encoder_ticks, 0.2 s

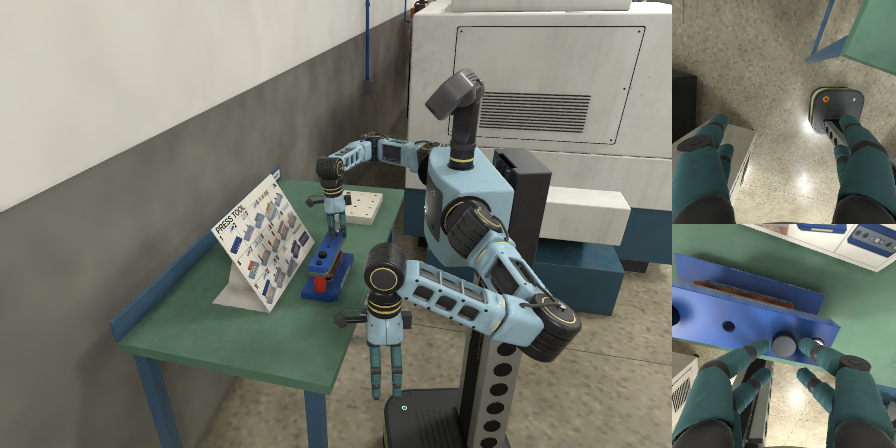R joints 80 58 -78 123 -88 98 -24, 374 -191 1003, -9 0 -100, -1 -100 0, 29, tips 19 -23 131, 19 23 132, -19 22 131, -19 -23 131. L joints 122 109 -99 119 -89 113 -79, 299 481 1081, 0 0 -100, 0 -100 0, 112, tips 19 66 131, 19 -66 131, -19 -66 131, -19 66 131. Torso joints 731. Base. Camera 379 1137 1738, 0 -88 -47, -100 1 -3
2954,2705,1160,3450,1046,3162,1774,29,19,-23,131,19,23,132,-19,22,131,-19,-23,131,3432,3292,919,3401,1036,3336,1144,112,19,66,131,19,-66,131,-19,-66,131,-19,66,131,731,0,0,2048

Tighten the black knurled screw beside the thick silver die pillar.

2956,2701,1157,3450,1018,3190,1349,29,19,-22,131,19,23,132,-19,22,131,-19,-22,131,3432,3292,919,3401,1037,3336,1145,112,19,66,131,19,-66,131,-19,-66,131,-19,66,131,731,0,0,2048
